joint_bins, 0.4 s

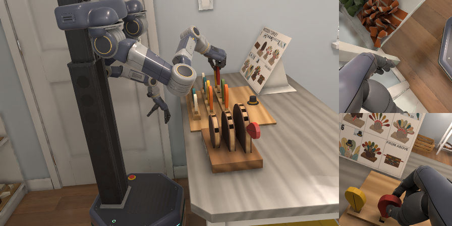R joints 6 62 -72 97 29 -78 80, 472 134 919, 0 39 -92, 99 12 5, 1, tips 15 34 124, 17 55 126, 7 44 68, -10 40 60, -21 40 54. L joints -5 -44 36 94 38 -50 -44, 92 360 562, -42 0 -91, -91 0 42, 96, tips 15 12 123, 21 -106 124, 4 -106 125, -13 -107 122, -28 -104 102. Torso joints 519. Base. Camera 469 -1275 1310, -17 90 -40, 99 13 -11

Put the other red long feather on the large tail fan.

118 180 147 126 166 69 104 0 128 128 128 128 128 128 128 128 126 128 129 127 127 129 126 128 128 128 128 128 128 128 255 128 128 128 128 128 128 128 128 128 128 128 128 128 128 128 128 128 128 128
